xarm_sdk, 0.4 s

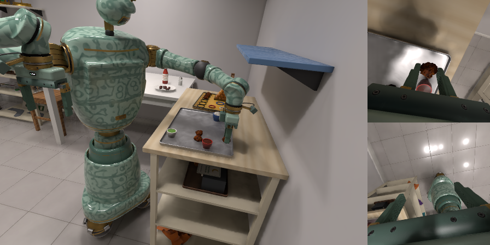R 363 -326 220, 0 0 -100, -82 -58 0, 110. L 661 214 65, 1 1 -100, 58 -81 0, 37. Base. Camera 991 -428 460, -60 66 -44, 71 70 8
right.set_servo_cartesian([362.9, -326.1, 220.0, 179.8, 0.1, -54.6])
right.set_gripper_position(850)
left.set_servo_cartesian([660.9, 214.0, 65.3, -179.9, -0.4, 35.4])
left.set_gripper_position(286)
base.move(0.0, 0.0, 0.0)

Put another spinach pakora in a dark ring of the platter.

right.set_servo_cartesian([362.6, -325.7, 220.2, 179.8, 0.1, -54.6])
left.set_servo_cartesian([600.9, 269.9, 100.1, -179.6, 0.1, 50.9])
left.set_gripper_position(275)
base.move(0.0, 0.1, 0.0)
